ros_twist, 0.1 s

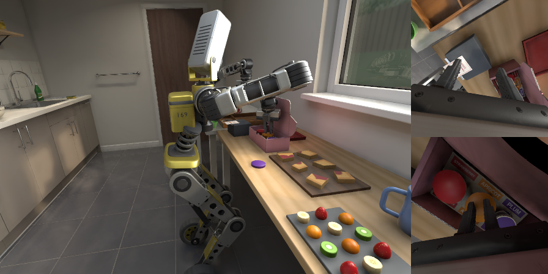R 376 -3 69, 13 15 -98, 77 -64 0, 16. L 330 230 201, 0 0 -100, 76 -65 0, 66. Base. Camera -84 -967 405, 12 94 -33, 99 -14 -5

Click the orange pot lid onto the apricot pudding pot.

right_twist: {linear: {x: 0.000, y: -0.001, z: 0.012}, angular: {x: 0.00, y: 0.00, z: 0.00}}
right_gripper: {position: 0.016}
left_twist: {linear: {x: 0.000, y: 0.000, z: 0.000}, angular: {x: 0.00, y: 0.00, z: 0.00}}
left_gripper: {position: 0.066}
cmd_vel: {linear: {x: 0.000, y: 0.000}, angular: {z: 0.00}}
